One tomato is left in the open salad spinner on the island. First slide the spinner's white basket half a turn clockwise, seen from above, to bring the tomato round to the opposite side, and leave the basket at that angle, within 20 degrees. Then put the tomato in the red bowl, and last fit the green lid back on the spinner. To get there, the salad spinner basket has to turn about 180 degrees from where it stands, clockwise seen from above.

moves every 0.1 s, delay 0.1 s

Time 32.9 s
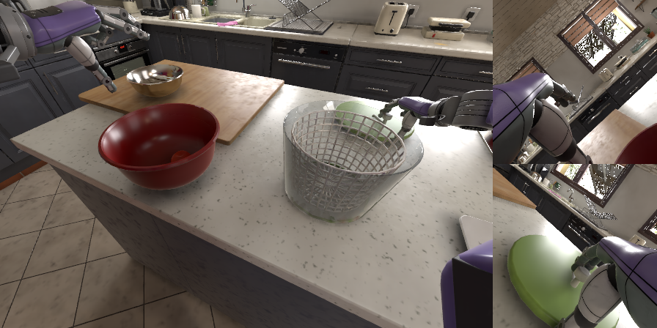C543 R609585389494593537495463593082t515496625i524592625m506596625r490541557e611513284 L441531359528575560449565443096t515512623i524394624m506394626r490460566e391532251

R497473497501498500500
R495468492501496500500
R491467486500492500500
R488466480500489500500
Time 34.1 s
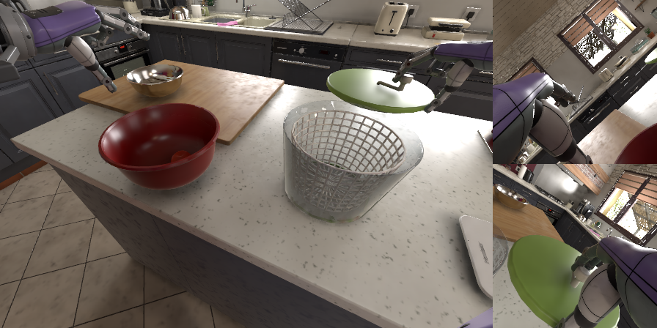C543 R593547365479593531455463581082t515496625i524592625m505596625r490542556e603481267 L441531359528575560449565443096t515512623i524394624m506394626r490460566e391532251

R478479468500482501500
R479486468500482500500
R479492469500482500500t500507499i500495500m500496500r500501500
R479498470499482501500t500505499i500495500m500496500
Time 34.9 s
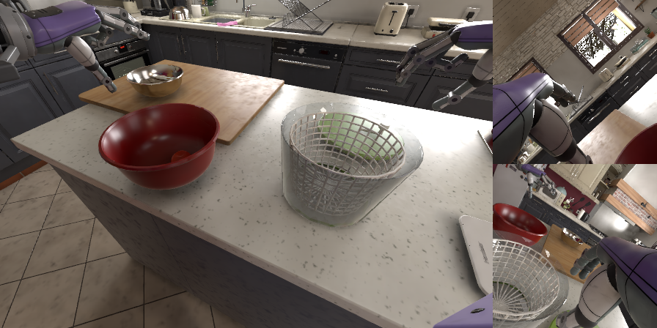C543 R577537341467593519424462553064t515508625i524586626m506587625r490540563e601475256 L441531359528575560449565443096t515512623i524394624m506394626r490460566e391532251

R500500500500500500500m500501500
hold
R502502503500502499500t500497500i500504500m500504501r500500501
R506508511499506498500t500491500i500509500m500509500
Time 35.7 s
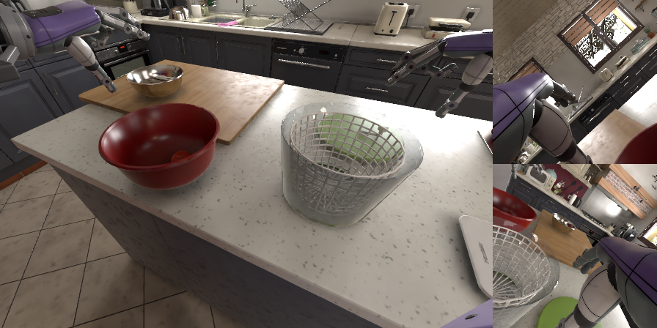C543 R584545351476595519433470568096t515490624i524604625m506604626r490540566e600477265 L441531359528575560449565443096t515512623i524394624m506394626r490460566e391532251

R534525534496515495500
R534524533496514495500i500503499
R533525533496514496500
R532526532497514496500e492521535
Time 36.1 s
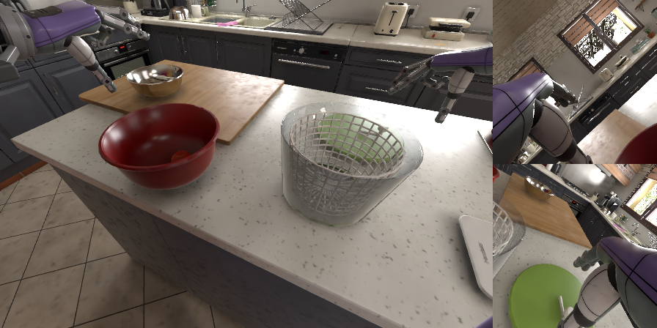C543 R599556366487598516448479583096t515488623i524603625m506606626r490540566e598484279 L441531359528575560449565443096t515512623i524394624m506394626r490460566e391532251

R528528527497512497500e491522533
R518527517498508498500
R508523508
R502517502501501499500
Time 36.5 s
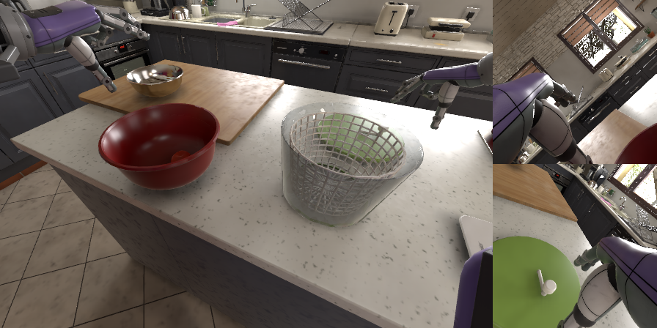C543 R609568375492599513460485590096t515488623i524605625m506606626r490540566e596493289 L441531359528575560449565443096t515512623i524394624m506394626r490460566e391532251

R501512500
hold
hold
hold
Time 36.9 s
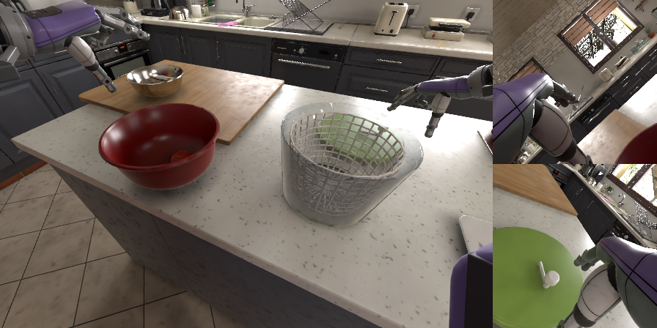C543 R610572376493599514460484590096t515488623i524605625m506606626r490540566e597495290 L441531359528575560449565443096t515512623i524394624m506394626r490460566e391532251

R500509501500499500500
R500519502500497500500
R500526501500496500500
R499526497500495500500
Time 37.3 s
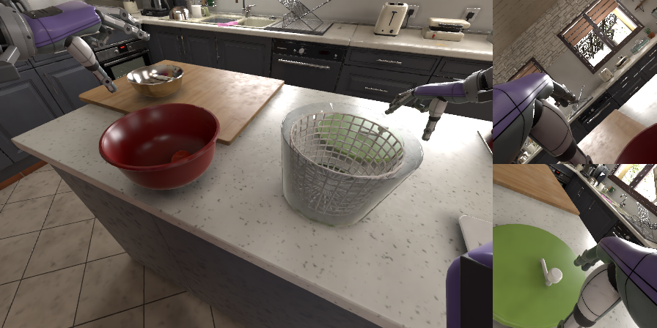C543 R610578376493599514458485589096t515488623i524605625m506606626r490540566e599500291 L441531359528575560449565443096t515512623i524394624m506394626r490460566e391532251

R500517488500491500500
R502504482501487500500e505503497
R504496485501487500500
R504490492501489500500
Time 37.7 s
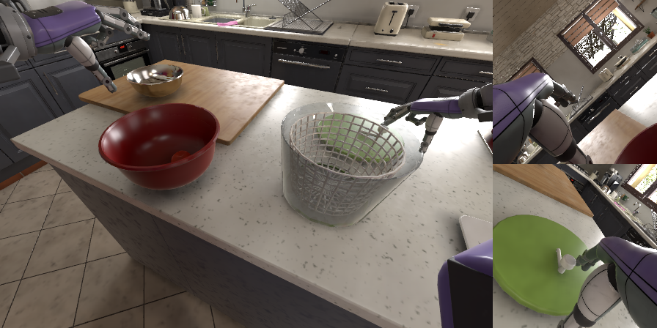C543 R610583371491599513445484582096t515488623i523605625m506606626r490540566e601503291 L441531359528575560449565443096t515512623i524394624m506394626r490460566e391532251

R496485497503494502500
R487483500506498506500
R482491500509500507500
R481501500510501508500
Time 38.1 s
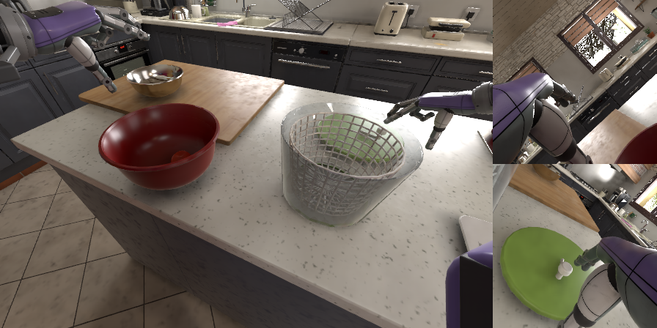C543 R608578370486597518439478576096t515488623i523605625m506606626r490540566e603501288 L441531359528575560449565443096t515512623i524394624m506394626r490460566e391532251

R485505501508500507500
R489504501505500505500
hold
hold
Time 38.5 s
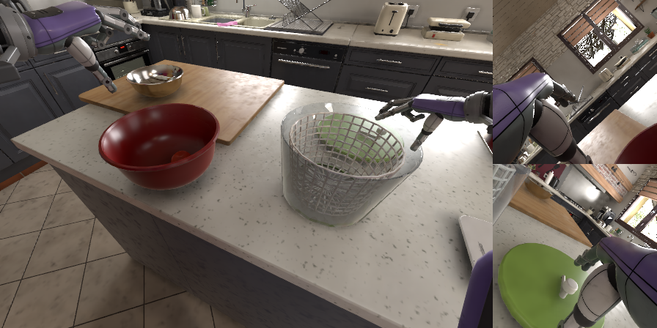C543 R601578370477593529443463573096t515488623i523605625m506606626r490540566e608504283 L441531359528575560449565443096t515512623i524394624m506394626r490460566e391532251

R500500500
hold
R500500501500499500500
R503501504500494500500
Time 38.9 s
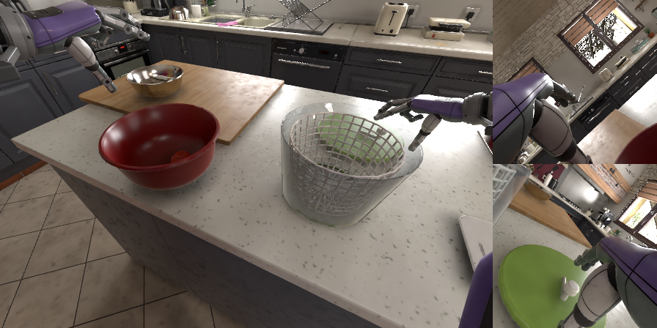C543 R600578371477593529442463573096t515488623i523605625m506606626r490540566e608504283 L441531359528575560449565443096t515512623i524394624m506394626r490460566e391532251

R507504506500489500500
R506513504500491500500
R503519502
R501517500
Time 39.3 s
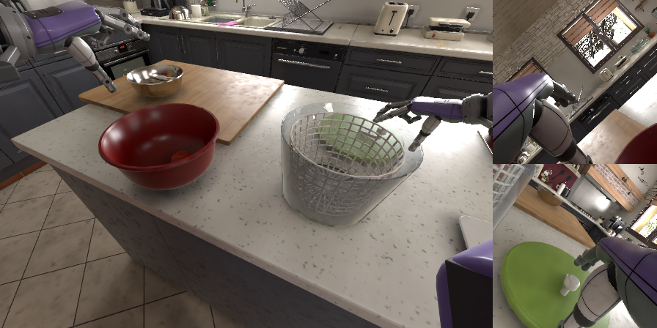C543 R602583372473593526434463565096t515488623i524605625m506606626r490540566e607512288 L441531359528575560449565443096t515512623i524394624m506394626r490460566e391532251

R500512500
R500508500
R500505500
hold
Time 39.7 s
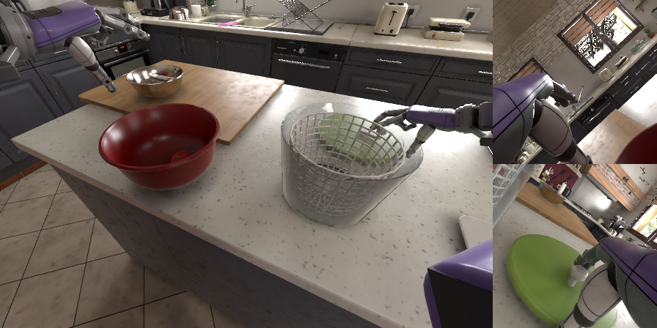C543 R602587372473593526434462565096t515488623i524605625m506606626r490540566e607515289 L441531359528575560449565443096t515512623i524394624m506394626r490460566e391532251

R500501500
hold
hold
Rt500502501i500499500m500497500
Rt500508501m500492500
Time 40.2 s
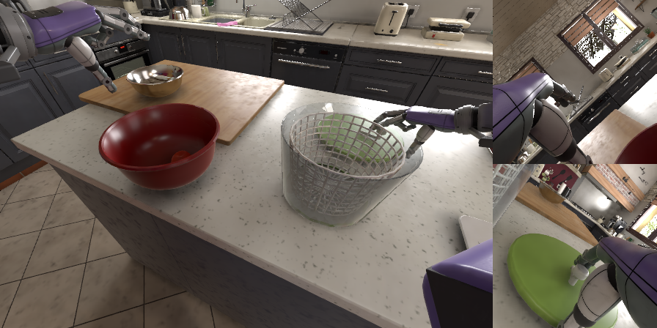C543 R602587372473593527434462565096t515488623i524605624m506606625r490540566e608515289 L441531359528575560449565443096t515512623i524394624m506394626r490460566e391532251

Rt500511501m500489500
Rt500513501m500489500
Rm500488500
Rt500499502i500498501m500501500
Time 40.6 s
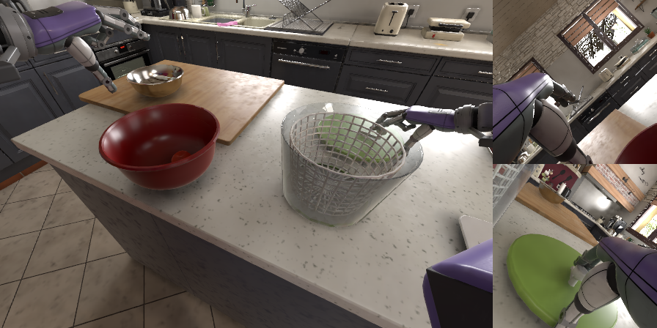C543 R602587372473593527435462566088t515496625i523604625m506595626r490540566e608515289 L441531359528575560449565443096t515512623i524394624m506394626r490460566e391532251

Rt500503502i500495502m500499500r500500498
Rt500505501r500500497
Rt500507501m500497500
Rt500505501i500497501m500498500r500500497
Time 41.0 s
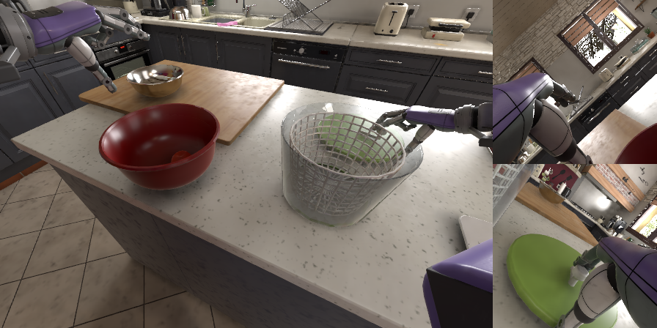C543 R602587372473593527435462566088t515496625i524602625m506595626r490540563e608515289 L441531359528575560449565443096t515512623i524394624m506394626r490460566e391532251

Rr500500497
Rr500501498
hold
R500501500500499500500
R500500499501499501500
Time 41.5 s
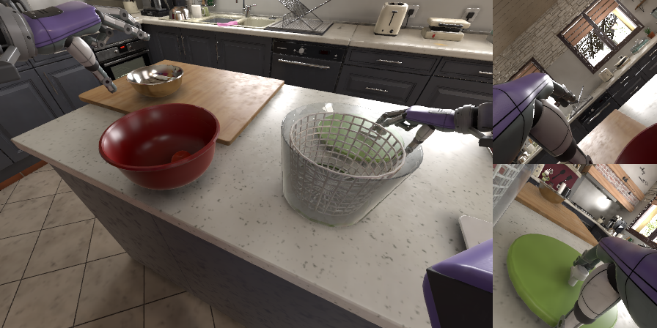C543 R602587372473593526434462565088t515496625i524603625m506595625r490541561e607515289 L441531359528575560449565443096t515512623i524394624m506394626r490460566e391532251

R501500499502500502500
hold
R501500500501500501500
Rt500507501i499496501m501496500r500501498
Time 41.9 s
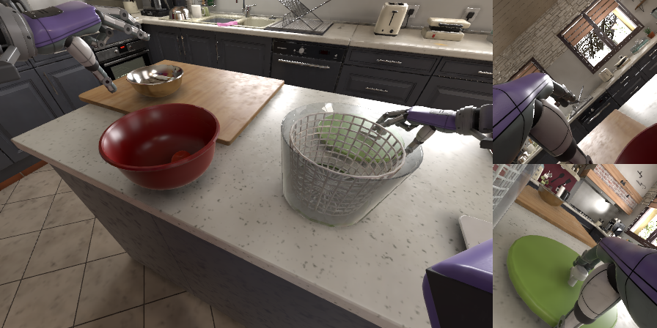C543 R602587372471592528435460564088t515496625i524602626m506595626r490541561e608516289 L441531359528575560449565443096t515512623i524394624m506394626r490460566e391532251

Rt500508501i499495501
Rt500510501m500495500r500501497
Rt500511501i499495501m500494500
Rt500512501i499495501m500493500r500501498
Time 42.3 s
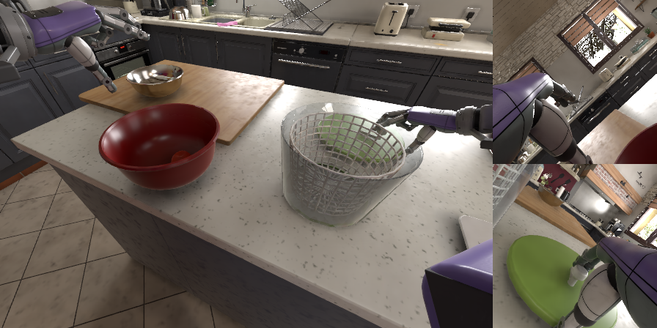C543 R602587372471592528435460565086t515496625i524600626m506595626r490543558e608516289 L441531359528575560449565443096t515512623i524394624m506394626r490460566e391532251

hold
Rt500513502i499495501m500493500r500500499
R500498500
R500496500t500514502r500500499
R500493500m501493500
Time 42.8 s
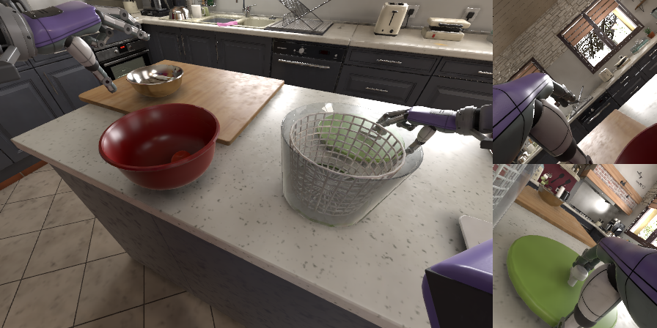C543 R602587372472592528435460565085t515496625i524599626m506594626r490543556e608516288 L441531359528575560449565443096t515512623i524394624m506394626r490460566e391532251

R500490500
R499488500
R499488499
R500490500
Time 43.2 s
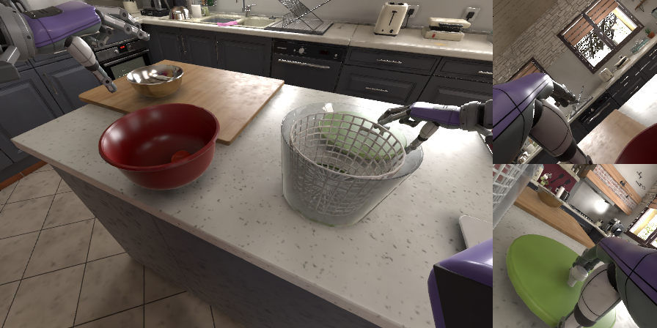C543 R602584372472592528435460565085t515496625i524599626m506594626r490543556e608514288 L441531359528575560449565443096t515512623i524394624m506394626r490460566e391532251

R500492500
hold
hold
hold
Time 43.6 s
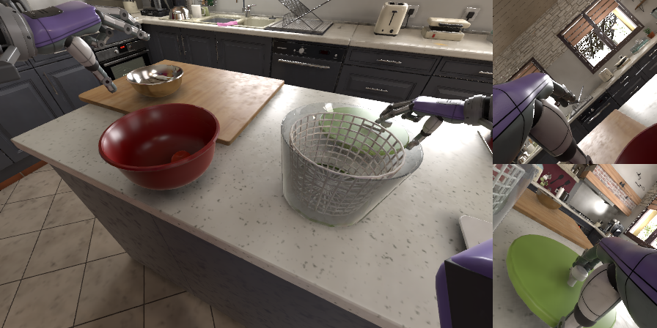C543 R602580372471592528435460564085t515496625i524599626m506594626r490543556e608512287 L441531359528575560449565443096t515512623i524394624m506394626r490460566e391532251

R500494500501500501500
R501488500e497493502
R501481501e493487504
R501474502e494484500
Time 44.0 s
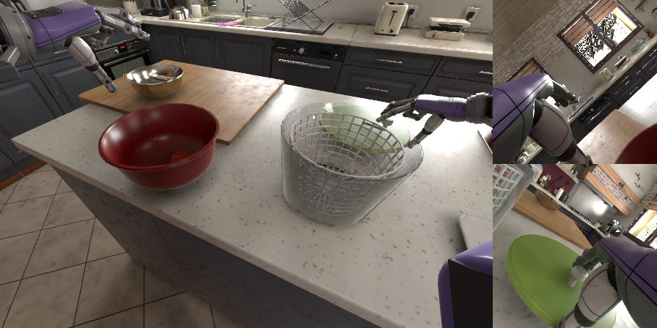C543 R603577372471591528435460564085t515496625i524599626m506594626r490543556e606508288 L441531359528575560449565443096t515512623i524394624m506394626r490460566e391532251

R501465502
R501458502
R501455502
R501454502
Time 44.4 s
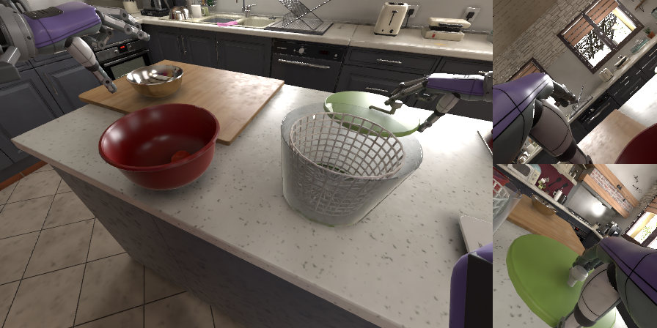C543 R603562373471591529435459564085t515496625i524599626m506594626r490543556e604500286 L441531359528575560449565443096t515512623i524394624m506394626r490460566e391532251

R501455501
R500455499500499500500
R494458492500496500500
R487463484501493501500
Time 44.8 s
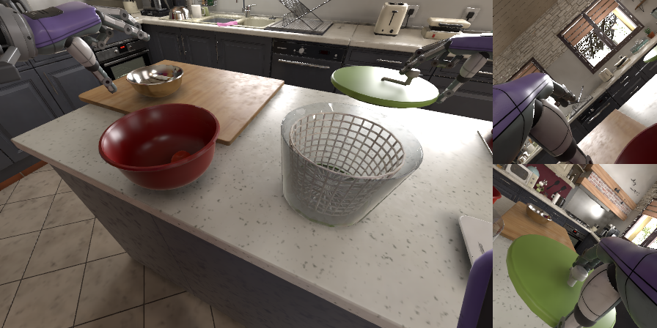C543 R603542373471592528434460564085t515496625i524599626m506594626r490543556e600492284 L441531359528575560449565443096t515512623i524394624m506394626r490460566e391532251

R480474476501491501500
R476486470501490500500
R474496467500489500500
R472501465500488501500
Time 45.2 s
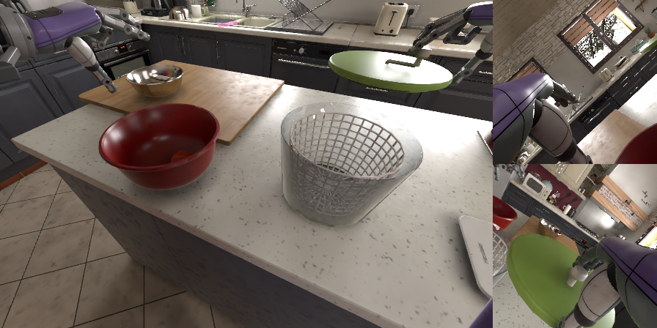C543 R595533364468591525427460555085t515496625i524599626m506594626r490543556e599484278 L441531359528575560449565443096t515512623i524394624m506394626r490460566e391533251

R473504465500487501500
R472505465500487500500
R473506466500488500500
R473506466501488501500e502494480
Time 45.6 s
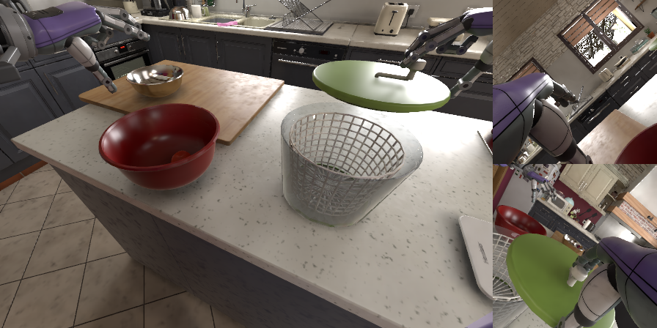C543 R583535348465592519418460541085t515496625i524599626m506594626r490543556e599477268 L441531359528575560449565443096t515512623i524394624m506394626r490460566e391533251

R477507470500489501500e503497483
R480507474500491501500
R483507479500493501500
R486506483500494501500
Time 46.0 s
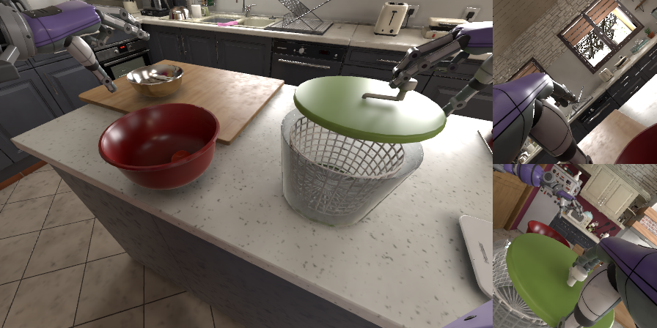C543 R572538333462591514413460527085t515496625i524599626m506594626r490543556e599474259 L441531359528575560449565443096t515512623i524394624m506394626r490460566e391532251

R490504488500495501500
R493502492500497501500
R497500496
hold
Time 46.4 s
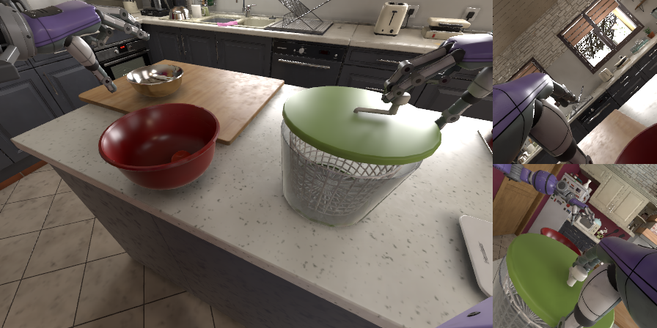C543 R568540329461591512411459521085t515496625i524599626m506594626r490543556e599473257 L441531359528575560449565443096t515512623i524394624m506394626r490460566e391532251

R500500500500499501500
hold
R500499500
R500499499
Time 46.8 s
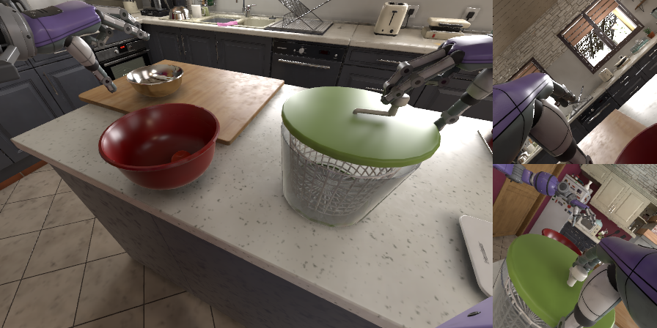C543 R568540328461591511411459521085t515496625i524599626m506594626r490543556e599474258 L441531359528575560449565443096t515512623i524394624m506394626r490460566e391532251

R500501499500500500500
R500504500
R500505500500500500500
R500505500501500500500
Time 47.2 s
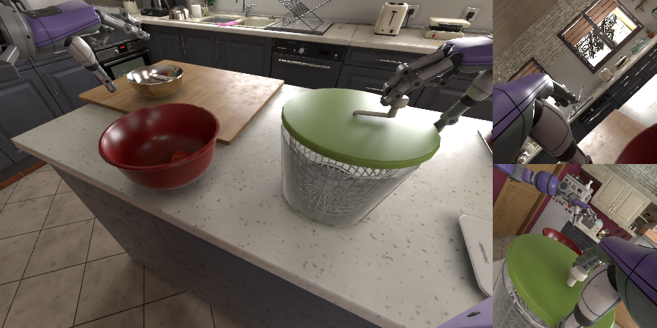C543 R568541328461592511411460521085t515496625i524599626m506594626r490543556e600474258 L441531359528575560449565443096t515512623i524394624m506394626r490460566e391532251

R500505500
R500504499
R500504499500500500500
R500505500
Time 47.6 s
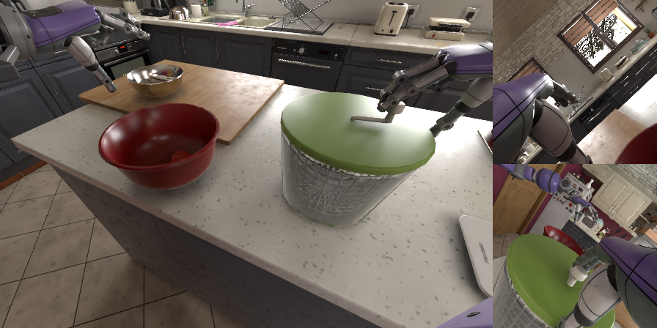C543 R568544328462592512411460521085t515496625i524599626m506594626r490543556e600475258 L441531359528575560449565443096t515512623i524394624m506394626r490460566e391532251

R500505500
R500505500
R500505500
R500505500
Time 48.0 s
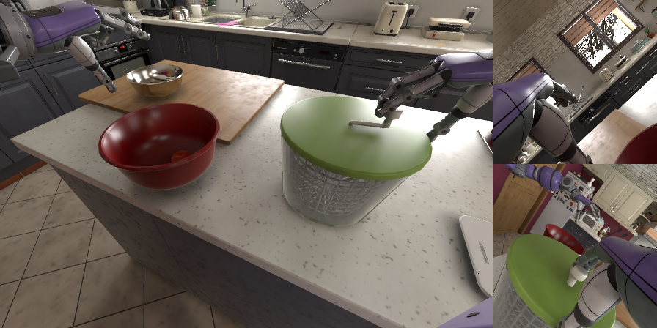C543 R568546328462592512410461520085t515496625i524599626m506594626r490543556e601476259 L441531359528575560449565443096t515512623i524394624m506394626r490460566e391532251

R500499500
hold
hold
Rt502513502i498496501
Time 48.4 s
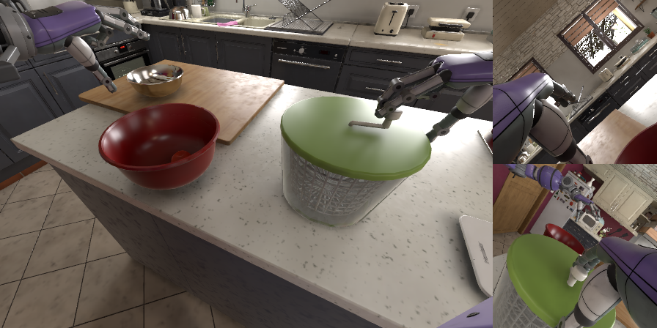C543 R568546328462592512410461521085t515497625i524599626m506594626r490543556e601476259 L441531359528575560449565443096t515512623i524394624m506394626r490460566e391532251

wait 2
R500500500500500500500t501508501i499497501m500496500
Rt500501500i500499500m500499500
Rt500499500i500501500m500501500
R500500500t500499500i500501500m500502500
